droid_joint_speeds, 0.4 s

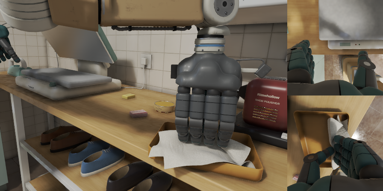R joints 35 61 39 -132 92 -55, 476 -738 929, 1 -3 -100, -93 -38 0, 0, tips 0 -16 178, 43 7 182, 14 7 182, -14 7 182, -43 7 182. L joints 1 78 129 66 -79 129, 441 406 1032, 41 0 -91, 0 -100 0, 156, tips 0 97 180, 43 -93 183, 14 -93 183, -14 -93 183, -43 -93 183. Torso joints 565. Camera 68 -901 1115, 74 63 -24, 65 -76 3

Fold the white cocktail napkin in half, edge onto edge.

[0.00, -0.02, 0.00, 0.01, -0.05, 0.01, 1.00, 0.000, 0.000, 0.000, 0.000, 0.000, 0.000, 0.000, 0.000, 0.000, 0.000, 0.000, 0.000, 0.000, 0.000, 0.000, 0.00, 0.00, 0.00, 0.00, 0.00, 0.00, 0.00, 0.000, 0.000, 0.000, 0.000, 0.000, 0.000, 0.000, 0.000, 0.000, 0.000, 0.000, 0.000, 0.000, 0.000, 0.000, 0.000]
